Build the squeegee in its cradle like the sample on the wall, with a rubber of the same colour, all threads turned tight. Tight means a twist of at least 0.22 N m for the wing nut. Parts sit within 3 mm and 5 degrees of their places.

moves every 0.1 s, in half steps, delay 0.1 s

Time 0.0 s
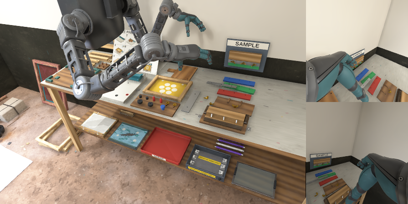C539 R531618446531586541594466501096t515488623i521606624m504606625r487607622e419633438 L552632564534579449415503448096t515512623i521394624m504394625r487393622e473668612

hold
B500500497
B502500490
B504500480
B506500469
B508500459
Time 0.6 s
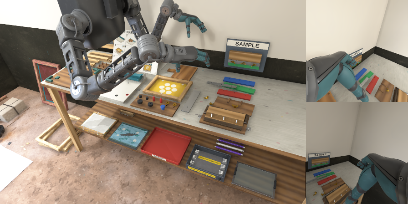C539 R528618441532586540594466497096t515488623i521606624m504606625r487607622e417633438 L553632558532579448413503451096t515512623i521394624m504394625r487393622e475668611

B510501450
B511501441
B513501434
B514502427
B515503422
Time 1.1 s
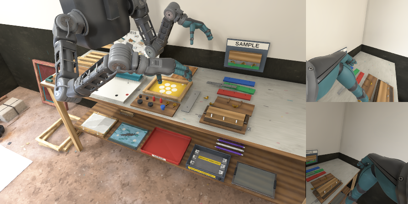C539 R507618419539586533592466479096t515488623i521606624m504606625r487607622e399633437 L554632529521579443405503469096t515512623i521394624m504394625r487393622e487668596

B516504418
B517506415
B517507413
B517507413
B516508415
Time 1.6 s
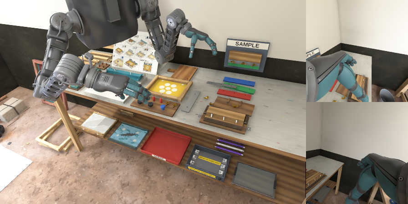C539 R470618396548586520581466453096t515488623i521606624m504606625r487607622e372633444 L548632487504579439400503498096t515512623i521394624m504394625r487393622e503668571

B514509417
B512509421
B511509426
B510509433
B509508440
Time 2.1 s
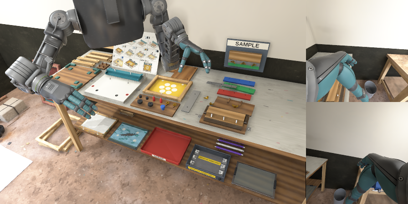C539 R431617387551586506565466432096t515488623i521606624m504606625r487607622e350633460 L531632453487579440403503526096t515512623i521394624m504394625r487393622e511668546

B507507448
B505506457
B504505467
B503504478
B501502489
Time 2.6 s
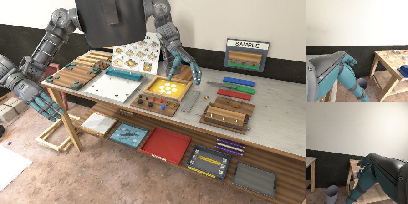C539 R410618387552586499554466423096t515488623i521606624m504606625r487607622e340633474 L519632438478579443408503540096t515512623i521394624m504394625r487393622e513668530

hold
hold
hold
hold
hold
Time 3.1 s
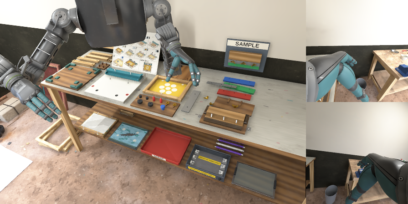C539 R408617387552586498553466422096t515488623i521606624m504606625r487607622e339633476 L517632436477579443409503542096t515512623i521394624m504394625r487393622e513668528

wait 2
Li499500500m500508500r500503501
Li497500500m500530494r500525500
Li495500500m501553474r501555484
Li495500500m502552453r502560458
Lm502531456r503540446
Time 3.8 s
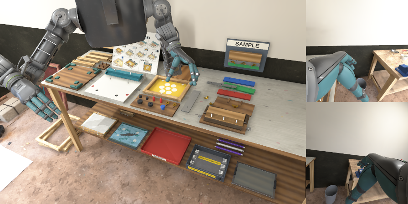C539 R408617387551586498553466422096t515488623i521606624m504606625r487607622e339633476 L517632436477579443409503542087t515512623i518395624m504425618r488420621e513668528

Lr502513463
Lr501502483
Lm500501498r500500495
Lr500500497
hold
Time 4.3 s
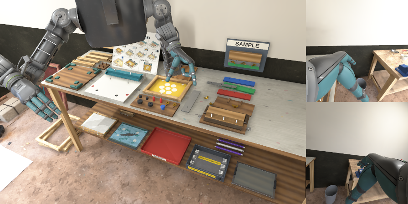C539 R408617387551586498553466422096t515488623i521606624m504606625r487607622e339633476 L517632436477579443409503542072t515512623i515395624m506456575r490460568e513668528

hold
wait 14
L514520503500492506500t500498501i500504501e522500520
L531542506501482513500t500488502i500517502e545500540
L551566515501472518500t500488501i500517501e541502564
L561578522500464523500t500487501i500513501e522504574
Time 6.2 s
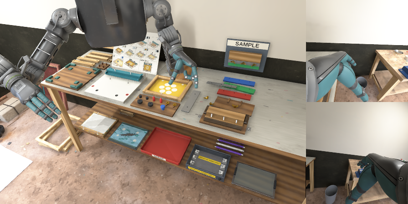C539 R408617387552586498553466422096t515488623i521606624m504606625r487607622e339633476 L521638437477578442406498534061t515507624i515405626m506457574r490460566e517668532

L563586530500462520500i500511500e514504582
L563586536500462517500i500512500e501502581
L562584543501464516500t500498498e490500578
L559582549503464514500t500493499i500512500e495496575
L558578553503466511500t500490500i500511500e502490574
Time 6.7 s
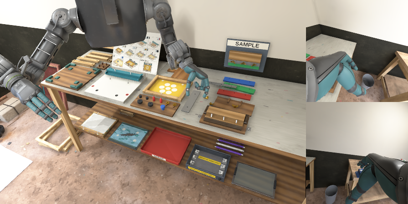C539 R408617387552586498553466422096t515488623i521606624m504606625r487607622e339633476 L537659445484575436402482503041t515495625i515423625m506457574r490460566e520669552

L559574557501466507500t500489500i500505500e492490572
L555572564503468506500t500489500i500504500e482488571
L550570568504468504500t500490500e499482571
L552566573504470504500t500489500e501478569
L552564575503470503500t500494499i501508498m500500499r500500499e492478566
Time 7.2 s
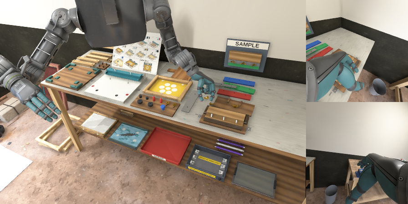C539 R408617387551586498553466422096t515488623i521606624m504606625r487607622e339633476 L552677461499576435406476475021t515480625i515432626m506457574r490460566e518666570

L546560581503472500500t500496500i500501500m500499500r500500499e494474568
L543556584504472499500m500500501r499500500e500468565
L546550587504472499500m500500501r500500501e490468561
L543548589504474499500e494464559
L539544591504476496500e501460561
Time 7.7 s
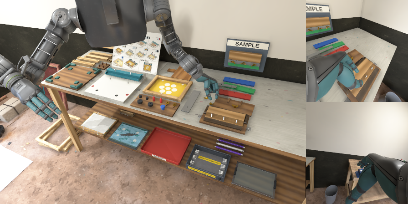C539 R408617387552586498553466422096t515488623i521606624m504606625r487607622e339633476 L564692482514577438415477452015t516474625i516433626m506457575r490460566e517658587

L537540595506476494500e494462557
L537534598504476493500e481464552
L533532599506476494500e487458552
L533526602504478493500e497452551
L533522602504478493500e488454548
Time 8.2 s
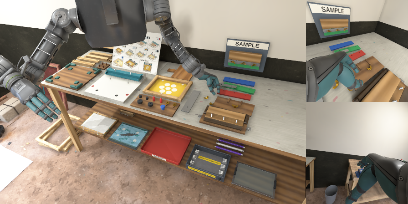C539 R408617387551586498553466422096t515488623i521606624m504606625r487607622e339633476 L574701508530579446426483435015t515474625i516433626m506457575r490460567e515649601

L532518603506480492500e471460542
L527514605506480492500
L526508606504482490500
L525504608506482489500
L523498609507484490500
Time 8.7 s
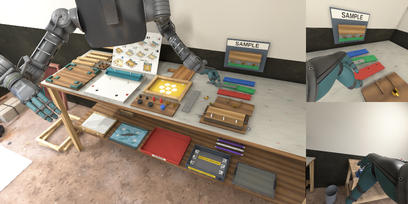C539 R408617387552586498553466422096t515488623i521606624m504606625r487607622e339633476 L582704535544578455437491423015t515474625i516433626m506457575r490460567e507638612

L522494605507484490500e460462525
L518492589504486490500e462470518
L512492567503490492500e463484508
L507496535
L503498514501498499500
